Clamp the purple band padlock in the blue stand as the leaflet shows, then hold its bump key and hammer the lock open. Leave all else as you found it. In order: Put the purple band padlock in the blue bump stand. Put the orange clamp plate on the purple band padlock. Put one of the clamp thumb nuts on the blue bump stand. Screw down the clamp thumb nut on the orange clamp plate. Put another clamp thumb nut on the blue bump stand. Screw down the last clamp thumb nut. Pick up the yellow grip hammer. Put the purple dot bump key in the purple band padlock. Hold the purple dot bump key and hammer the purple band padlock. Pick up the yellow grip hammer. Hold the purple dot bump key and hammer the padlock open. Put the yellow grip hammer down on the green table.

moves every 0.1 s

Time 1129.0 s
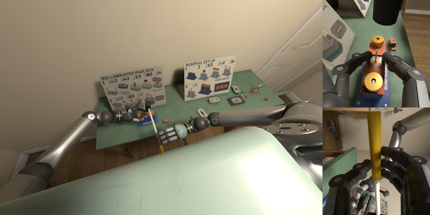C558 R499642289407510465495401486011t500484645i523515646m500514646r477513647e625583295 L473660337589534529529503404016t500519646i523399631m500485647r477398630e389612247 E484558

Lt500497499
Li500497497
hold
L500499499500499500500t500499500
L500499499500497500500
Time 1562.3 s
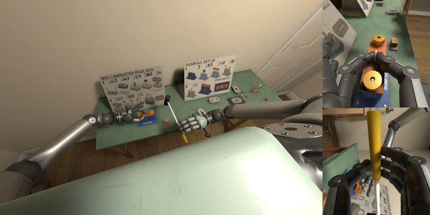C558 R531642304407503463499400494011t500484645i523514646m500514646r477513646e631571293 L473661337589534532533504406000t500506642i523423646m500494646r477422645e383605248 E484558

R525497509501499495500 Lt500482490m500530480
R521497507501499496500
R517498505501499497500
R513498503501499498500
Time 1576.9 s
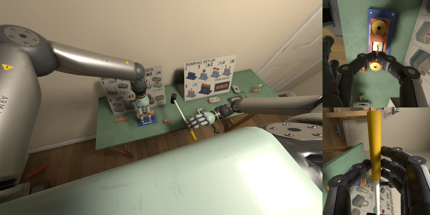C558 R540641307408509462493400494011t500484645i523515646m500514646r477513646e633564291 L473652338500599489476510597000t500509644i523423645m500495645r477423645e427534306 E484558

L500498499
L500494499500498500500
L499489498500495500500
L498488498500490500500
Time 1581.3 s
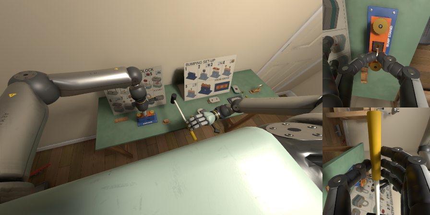C558 R540641307408509462493400494011t500484645i523515646m500514646r477513646e633564291 L473653338499600508526508404000t500509644i523423645m500495645r477423646e411558302 E484558

L499500499t500483491i500499500m500526483
L500500499t500481490m500529481
L501500499
Lt500483492i500501500m500526484
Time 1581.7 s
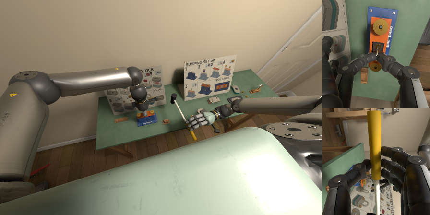C558 R540641307408509462493400494011t500484645i523515646m500514646r477513646e633564291 L474653338499600508526508404000t500508644i523422645m500496645r477423646e412558302 E484558

Lt500481490m500529481
hold
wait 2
L499501499
hold
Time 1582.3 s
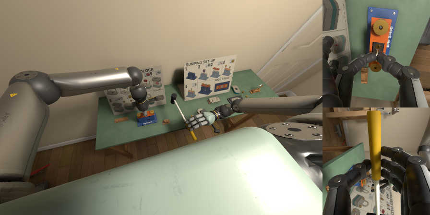C558 R540641307408509462493400494011t500484645i523515646m500514646r477513646e633564291 L474654338499600508526508404000t500508644i523423645m500495645r477423646e412558302 E484558

L499502498
hold
L499503499
hold
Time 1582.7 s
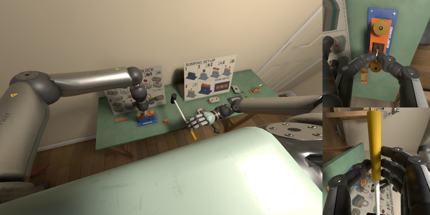C558 R540641307408509462493400494011t500484645i523515646m500514646r477513646e633565291 L474654338499600508526508404000t500508643i523423645m500495645r477423646e412559303 E484558

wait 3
L498503498
Ri500487495r500491496 L498504498
hold
hold
L498503498
L497501498
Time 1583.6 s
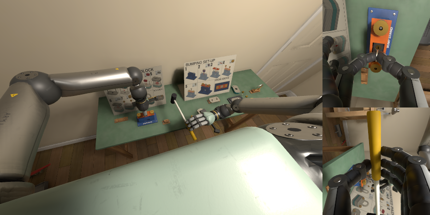C558 R540641307408509462493400494011t500484645i523515646m500514646r477513646e633565291 L474654338499600508526508404000t500508643i523423645m500495645r477423646e412559303 E484558

hold
L498500498
L498498498
L498496498
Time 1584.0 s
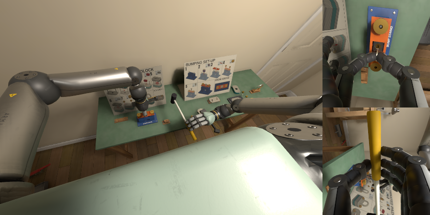C558 R540641307408509462493400494011t500484645i523515646m500514646r477513646e633565291 L473653338499600508526508404000t500508643i523423645m500495645r477423646e412558302 E484558

Lt500484492m500526484
Lt500490495i500501501m500518490r500501500
Lt500493497m500513494
hold
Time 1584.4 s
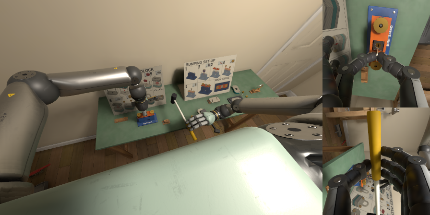C558 R540641307408509462493400494011t500484645i523515646m500514646r477513646e633564291 L473653338499600508526508404000t500509644i523423646m500495645r477424646e411558302 E484558

L500498499500500499500i500499500r500499500
L501497499501500496500
L501495499502500493500
hold
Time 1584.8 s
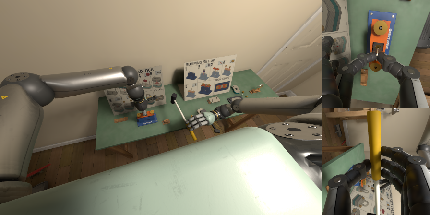C558 R540641307408509462493400494011t500484645i523515646m500514646r477513646e633564291 L474651338505599510527508404000t500509644i523422645m500495645r477423646e408558300 E484558

L499498499501500498500
hold
hold
hold
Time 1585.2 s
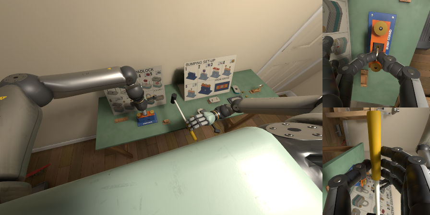C558 R540641307408509462493400494011t500484645i523515646m500514646r477513646e633564291 L474651338506599510527508404000t500509644i523422645m500495645r477423646e407559300 E484558

L498500498
L497501498
L497502498
L498502498
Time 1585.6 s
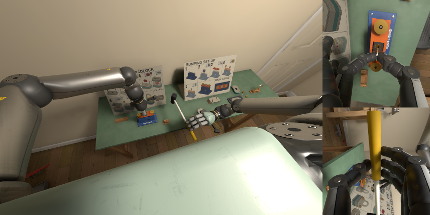C558 R540641307408509462493400494011t500484645i523515646m500514646r477513646e633564291 L473652338506599510527508404000t500509644i523422645m500495645r477423646e406559300 E484558

hold
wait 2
L500500499
hold
hold
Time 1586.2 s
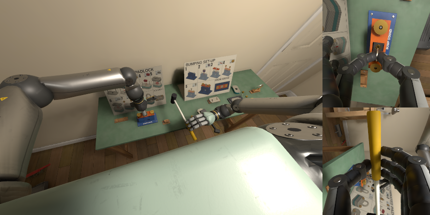C558 R540641307408509462493400494011t500484645i523515646m500514646r477513646e633564291 L473653338506599510527508404000t500509644i523422645m500495645r477423646e406559300 E484558

hold
L499500499
L499501499
hold
L500501498
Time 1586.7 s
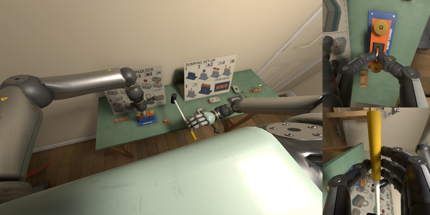C558 R540641307408509462493400494011t500484645i523515646m500514646r477513646e633564291 L473653338506599510527508404000t500509644i523422645m500495645r477423646e406560300 E484558

hold
hold
Lt500490495m500516491r500500499
Lt500492497m500513494
hold
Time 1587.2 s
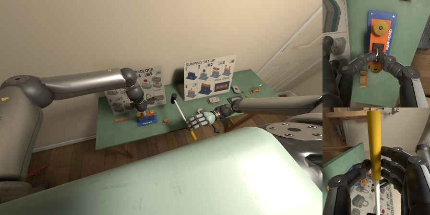C558 R540641307408509462493400494011t500484645i523515646m500514646r477513646e633564291 L474653338506599510527508404000t500509644i523422645m500495645r477423645e406560300 E484558

L499500499r500499500
Lt500490495m500516491
L499501499t500488494m500520489
Lt500485493m500522487
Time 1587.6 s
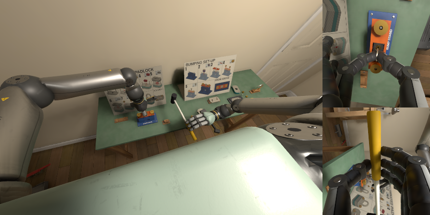C558 R540641307408509462493400494011t500484645i523515646m500514646r477513646e633565291 L473653338506599510527508404000t500509644i523422645m500495645r477422645e406560300 E484558

L499501498t500488494m500519489
Lt500486493m500522487
Lt500484492m500525485
Lt500482490m500528482
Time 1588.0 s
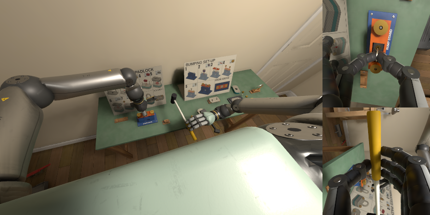C558 R540641307408509462493400494011t500484645i523515646m500514646r477513646e633565291 L473654338506599510527508404000t500508644i523422645m500495645r477422645e406560300 E484558

Lt500481489m500529481
L499500499
L499498499t500482490
L500498498
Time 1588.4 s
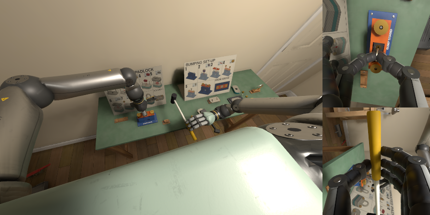C558 R540641307408509462493400494011t500484645i523515646m500514646r477513646e633564291 L473653338506599510527508404000t500508643i523422645m500495645r477422645e406560300 E484558

Lt500487493i500501500m500522487r500501500
Lt500493497i500502500m500514493r500502501
Li500501500m500513494r500501500
hold
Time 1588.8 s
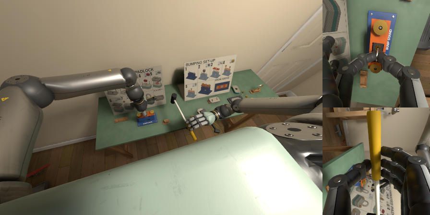C558 R540641307408509462493400494011t500484645i523515646m500514646r477513646e633564291 L474653338506599510527508404000t500509644i523424646m500495645r477424646e406560300 E484558

Li500499500r500499500
hold
L499500498
L499501498
hold
L499501499t500491496m500515493
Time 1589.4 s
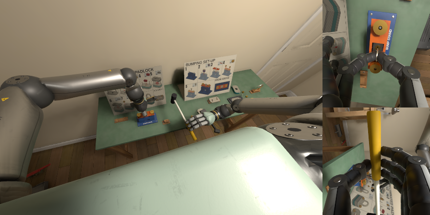C558 R540641307408509462493400494011t500484645i523515646m500514646r477513646e633564291 L474653338506599510527508404000t500509644i523423646m500495645r477422646e406560300 E484558

L499502499t500489495i500499500m500518491r500500499
Lt500487493m500521488
Lt500485492m500524486
L499501498t500483491m500526483r500499500
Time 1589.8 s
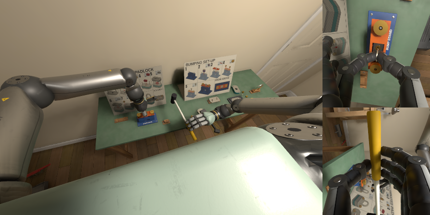C558 R540641307408509462493400494011t500484645i523515646m500514646r477513646e633565291 L474654338506599510527508404000t500509643i523422645m500495645r477423645e406560300 E484558

Lt500481490i500500499m500529481
L499500498
L499499498
hold
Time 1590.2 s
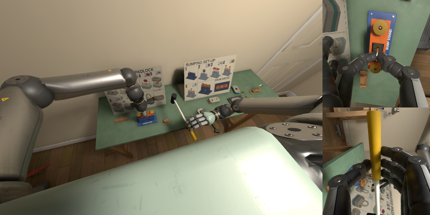C558 R540641307408509462493400494011t500484645i523515646m500514646r477513646e633564291 L474653338506599510527508404000t500508643i523422645m500496645r477422645e406560300 E484558

L499499499t500483491i500501501m500526484r500501500
Lt500489495i500502501m500518490r500502501
Lt500493497m500512494
Li500501500
Li500499500r500499500
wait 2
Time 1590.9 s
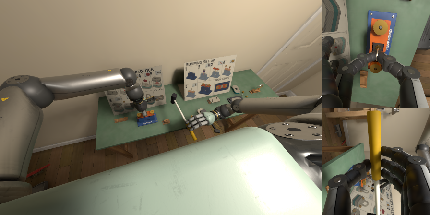C558 R540641307408509462493400494011t500484645i523515646m500514646r477513646e633564291 L473653338506599510527508404000t500509644i523422645m500495645r477423646e406560300 E484558

L500500499
L500501499
L499501498
L499501498t500491496m500515493r500499499
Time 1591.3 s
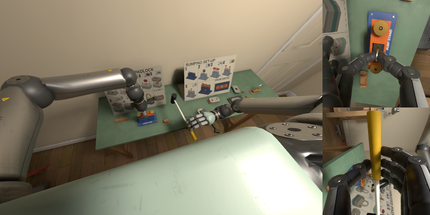C558 R540641307408509462493400494011t500484645i523515646m500514646r477513646e633564291 L474654338506599510527508404000t500509644i523422645m500495645r477422646e406560300 E484558

Lt500489495m500518491
Lt500487493m500521488r500500499
Lt500485492m500524486
Lt500482490m500528482
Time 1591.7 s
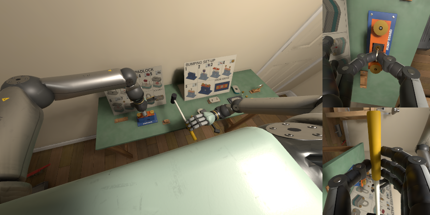C558 R540641307408509462493400494011t500484645i523515646m500514646r477513646e633565291 L474654338506599510527508404000t500508643i523422645m500495645r477422645e406560300 E484558

Ri500486494r500492497 L499500498t500481490m500529481
L499499498
L499499499
Lt500484492m500526484r500500501
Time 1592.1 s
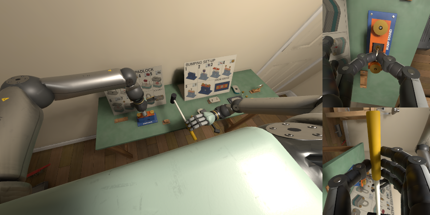C558 R540641307408509462493400494011t500484645i523514646m500514646r477513646e633564291 L474653338506599510527508404000t500508643i523422645m500495645r477422645e406560300 E484558

Lt500489495i500502500m500518490r500502501
L499499499t500493497m500513494r500502501
Li500501500r500501500
Li500499500
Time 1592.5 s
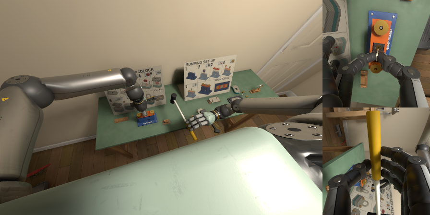C558 R540641307408509462493400494011t500484645i523514646m500514646r477513646e633564291 L473653338506599510527508404000t500509644i523424645m500495645r477424645e406560300 E484558

Li500498500r500499500
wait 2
L499500499
L499501499
hold
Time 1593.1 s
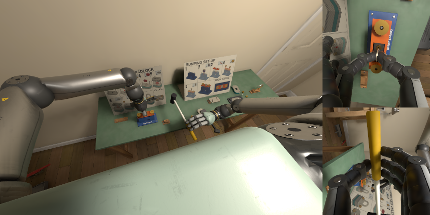C558 R540641307408509462493400494011t500484645i523514646m500514646r477513646e633564291 L473653338506599510527508404000t500509644i523422645m500495645r477423646e406560300 E484558

L500501498t500491496m500515492e502498501
Lt500489495m500518490
Lt500487494m500521488
Lt500485492m500524485
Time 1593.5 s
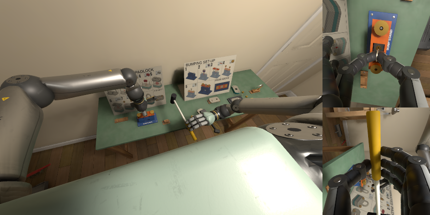C558 R540642307408509462493400494011t500484645i523514646m500514646r477513646e633565291 L474654338506599510527508404000t500509644i523422645m500495645r477423646e407560300 E484558

Lt500483491m500527483
Lt500481490m500529481
L499500498
L499498498
L499497498
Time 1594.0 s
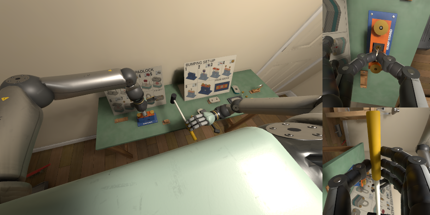C558 R540642307408509462493400494011t500484645i523514646m500514646r477513646e633565291 L473654338506599510527508404000t500508644i523422645m500495645r477423646e407560300 E484558

L499496498t500484492m500526484
Rt500522490i500487495 Lt500490495i500501500m500518490r500501500
L500499499t500493497m500513493
L500500499
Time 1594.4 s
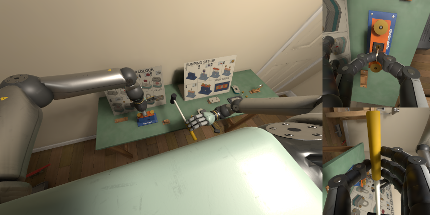C558 R540642307408509462493400494011t500484645i523514646m500514646r477513646e633565291 L474653338506599510527508404000t500509644i523423646m500495645r477424646e406559300 E484558

Lm500513494r500499500
Li500499500
hold
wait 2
L499500499
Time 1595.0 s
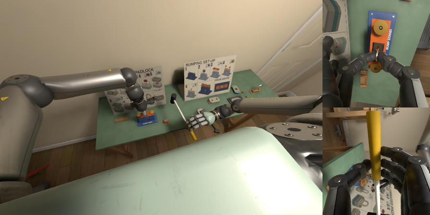C558 R540642307408509462493400494011t500484645i523514646m500513646r477513646e633565291 L474653338506599510527508404000t500509644i523422646m500495645r477423646e406559300 E484558

hold
hold
L500499499
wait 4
L499500499
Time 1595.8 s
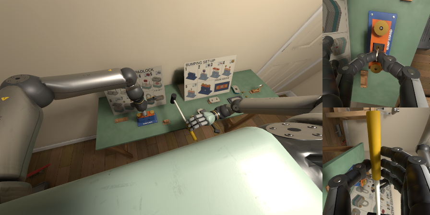C558 R540642307408509462493400494011t500484645i523514646m500513646r477513646e633565291 L474653338506599510527508404000t500509644i523422646m500495645r477423646e407560300 E484558

hold
L499501498
L499501498
L499501499
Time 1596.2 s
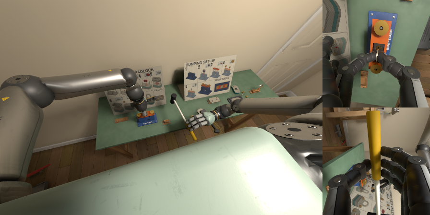C558 R540642307408509462493400494011t500484645i523514646m500513646r477513646e633565291 L474654338506599510527508404000t500509644i523422646m500495645r477423646e407560300 E484558

Lt500490496m500517491r500500499
Lt500488495m500520489
Lt500486493m500523486
Lt500484492m500526484r500499500
Lt500481489m500530480
L500500498t500481490
